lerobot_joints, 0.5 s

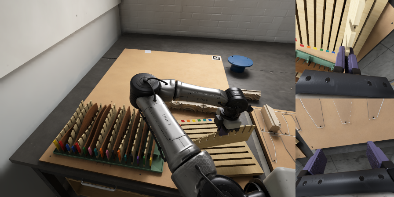R joints 87 77 -74 128 97 -100 52, 379 -360 220, 0 0 -100, 0 -100 0, 94. L joints 104 43 -101 129 -83 81 16, 389 139 184, 1 -4 -100, -94 -35 0, 6. Torso joints 243. Camera -130 357 756, 75 16 -64, 20 -98 -1
{"right_j1.pos": 86.7, "right_j2.pos": 76.5, "right_j3.pos": -74.2, "right_j4.pos": 127.8, "right_j5.pos": 97.1, "right_j6.pos": -100.4, "right_j7.pos": 51.8, "right_grip.pos": 100, "left_j1.pos": 104.0, "left_j2.pos": 42.7, "left_j3.pos": -100.8, "left_j4.pos": 129.4, "left_j5.pos": -83.4, "left_j6.pos": 80.5, "left_j7.pos": 15.9, "left_grip.pos": 6, "t1.pos": 242.8}

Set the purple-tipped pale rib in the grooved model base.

{"right_j1.pos": 86.7, "right_j2.pos": 76.6, "right_j3.pos": -74.2, "right_j4.pos": 127.7, "right_j5.pos": 97.1, "right_j6.pos": -100.4, "right_j7.pos": 51.7, "right_grip.pos": 100, "left_j1.pos": 101.5, "left_j2.pos": 39.1, "left_j3.pos": -101.3, "left_j4.pos": 128.8, "left_j5.pos": -86.3, "left_j6.pos": 78.7, "left_j7.pos": 13.2, "left_grip.pos": 0, "t1.pos": 243.0}
